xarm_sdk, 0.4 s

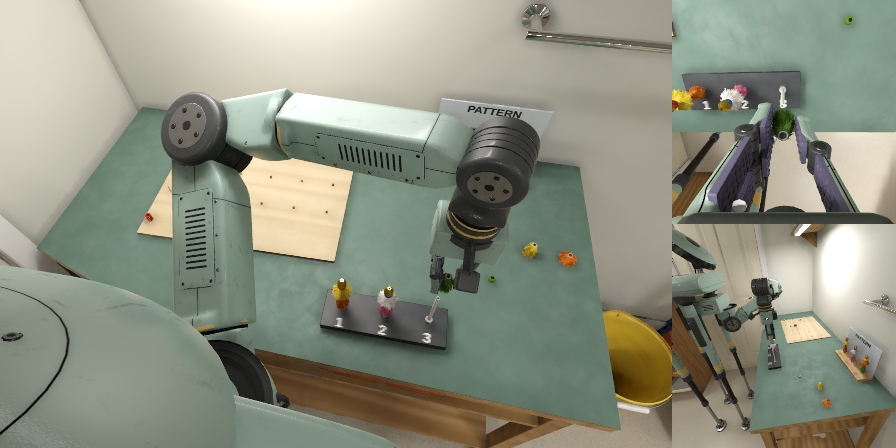R 489 -238 192, 1 0 -100, 1 -100 0, 21. Base. Camera 178 -151 738, 56 15 -82, 22 -97 -2
arm.set_servo_cartesian([488.8, -238.2, 191.5, 179.9, -0.3, 0.4])
arm.set_gripper_position(150)
base.move(0.0, 0.0, 0.0)

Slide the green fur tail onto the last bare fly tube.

arm.set_servo_cartesian([487.8, -237.0, 181.6, 180.0, -0.1, 0.4])
arm.set_gripper_position(0)
base.move(0.1, 0.0, 0.0)
